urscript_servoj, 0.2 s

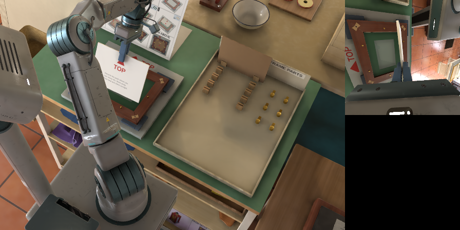R joints -59 48 -53 88 40 94 86, 456 253 194, -49 0 -87, -87 -4 49, 3. Torso joints 582. Base. Camera -280 -302 1319, 47 23 -85, 49 -87 4
servoj([-1.0372, 0.8302, -0.9190, 1.5384, 0.6899, 1.6482, 1.4964])
rq_move(248)
set_torso([0.582])
set_base([0.000, 0.000, 0.0000])

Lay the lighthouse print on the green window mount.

servoj([-1.0337, 0.8538, -0.9007, 1.5706, 0.7397, 1.6127, 1.5295])
rq_move(255)
set_base([0.000, 0.000, -0.0002])
